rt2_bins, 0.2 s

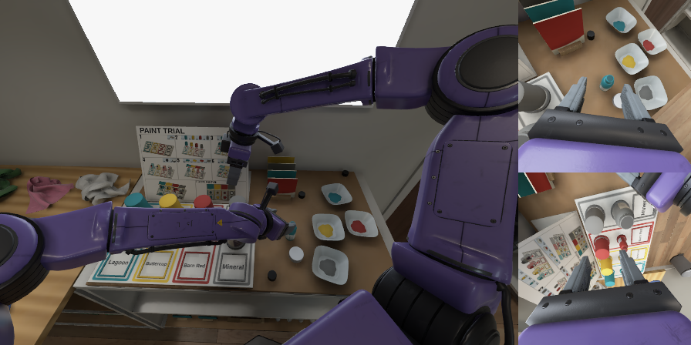R 511 -166 283, 13 22 -97, -87 50 0, 52. L 380 -254 154, 19 -66 -72, -95 -31 3, 63. Base. Camera 122 -39 683, 63 -33 -70, -47 -88 0

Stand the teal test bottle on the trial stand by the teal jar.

0 128 128 128 128 128 128 113 125 119 123 127 125 123 85 128 128 128
